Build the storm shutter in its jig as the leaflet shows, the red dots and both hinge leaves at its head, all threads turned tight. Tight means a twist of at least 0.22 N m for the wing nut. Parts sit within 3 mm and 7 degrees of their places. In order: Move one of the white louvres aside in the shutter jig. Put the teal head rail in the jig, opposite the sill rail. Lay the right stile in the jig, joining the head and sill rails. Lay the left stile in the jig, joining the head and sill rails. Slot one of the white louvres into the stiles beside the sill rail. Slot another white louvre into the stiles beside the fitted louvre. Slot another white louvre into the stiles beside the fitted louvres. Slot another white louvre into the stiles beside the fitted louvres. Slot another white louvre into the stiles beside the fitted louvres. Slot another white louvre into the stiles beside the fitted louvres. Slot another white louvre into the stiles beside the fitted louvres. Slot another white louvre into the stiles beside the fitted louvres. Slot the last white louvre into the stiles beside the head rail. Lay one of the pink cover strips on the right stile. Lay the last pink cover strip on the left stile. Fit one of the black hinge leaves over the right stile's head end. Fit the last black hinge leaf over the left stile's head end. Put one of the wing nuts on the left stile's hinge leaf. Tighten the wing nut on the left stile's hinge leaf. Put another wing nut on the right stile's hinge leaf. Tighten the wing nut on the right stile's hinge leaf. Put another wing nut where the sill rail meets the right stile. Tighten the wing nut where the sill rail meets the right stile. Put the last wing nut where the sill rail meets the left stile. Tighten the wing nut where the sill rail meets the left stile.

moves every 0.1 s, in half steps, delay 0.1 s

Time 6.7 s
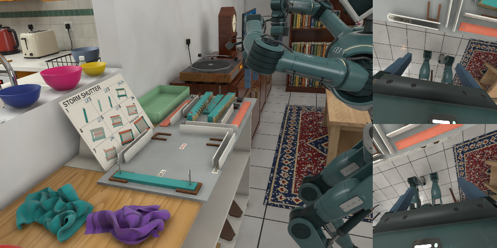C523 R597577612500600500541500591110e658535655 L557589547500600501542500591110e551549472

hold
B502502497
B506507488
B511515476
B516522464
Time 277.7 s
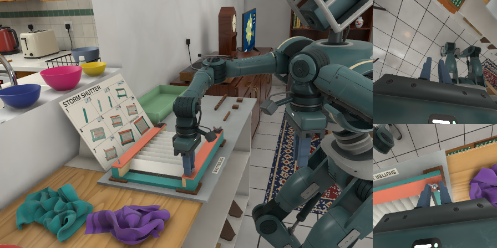C523 R495636470500600500460500408021e521573540 L558595407500600500500500600018e609568359

hold
hold
hold
hold
R501500498500546500500
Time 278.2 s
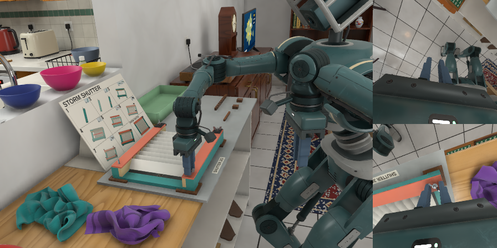C523 R495636470500600500459500409021e521572540 L558595407500600500500500600018e609568359

R501500498500584500500
R501500498500578500500
R501500498499552502500
R501500498499526502500
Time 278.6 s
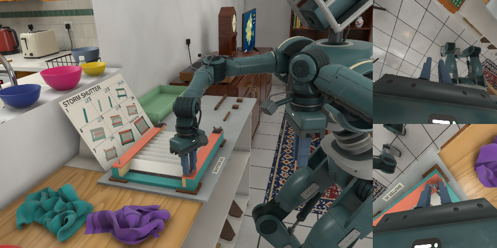C523 R495636470500600500426500433021e521572540 L558595407500600500500500600018e609568359

hold
hold
R499500497500504500521
hold
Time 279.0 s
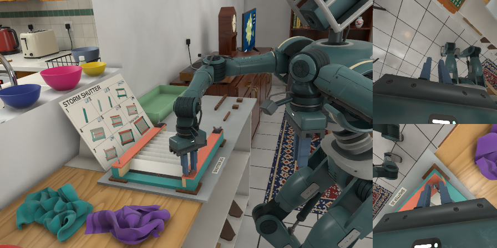C523 R495636470499600500420499441022e521572540 L558595407500600500500500600018e609568359

hold
hold
hold
hold
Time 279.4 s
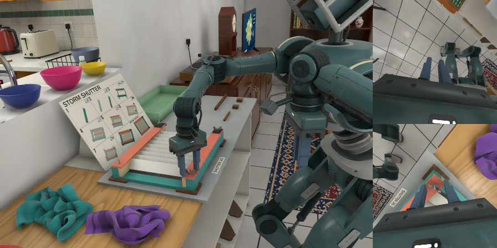C523 R495636469499600500419499442043e521572540 L558595407500600500500500600018e609568359

R499498502
R500492500
R502482501
R501472505
R500464516
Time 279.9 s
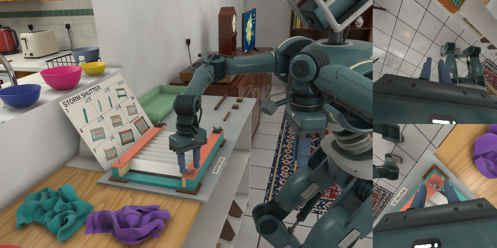C523 R495634469499600500419499442043e521571540 L558595407500600500500500600018e609568359

R498470538500496500500
R495482562500494500503
R494496587501494498500
R495504602501492498500
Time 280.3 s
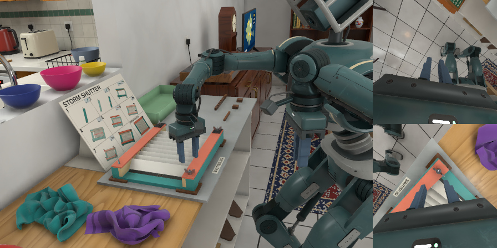C523 R495629479499600500420499440046e520568548 L558595407500600500500500600018e609568359

R494510606500490500500
R493510608500492500500
R492510610501492498500
R494510611501492498500
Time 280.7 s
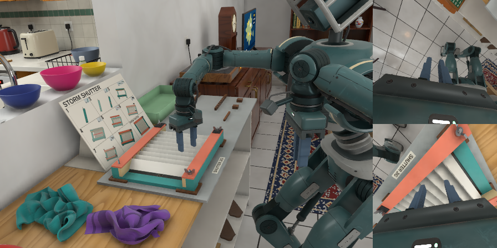C523 R493630502499600500424499435046e522568569 L558595407500600500500500600018e609568359

R495510609500490500500
R494510606500490500500
R492510610501492498500
R494510611501492498500
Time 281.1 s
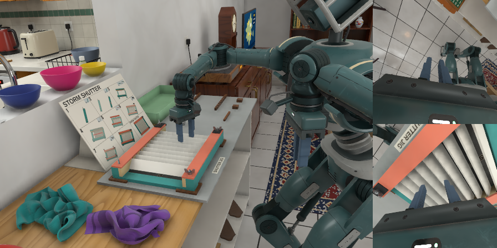C523 R492632525499600499429499430046e530569588 L558595407500600500500500600018e609568359

R495510609500492500500
R494510606500492500500
R493510608501492498500
R492510610503490499500
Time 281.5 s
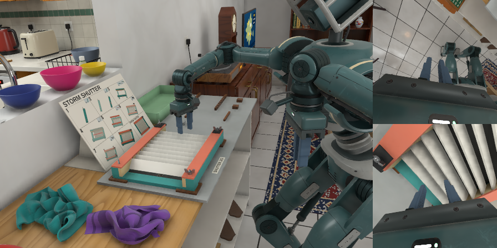C523 R491634548500600499433499426046e540570603 L558595407500600500500500600018e609568359

R493510608502490501500
R494510611500492500500e547498542
R493510608500492500500e543498533
R493508608500492500500e541500529
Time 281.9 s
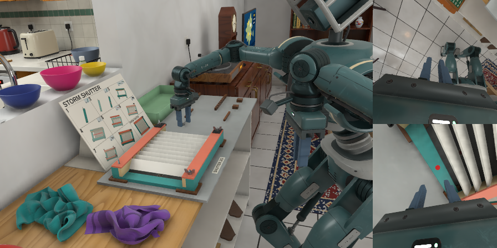C523 R489637571500600499438499421046e550571612 L558595407500600500500500600018e609568359

R495510609500492500500e537502524
R495510605502492501500
R495514590502492501500
R496516572500494500500
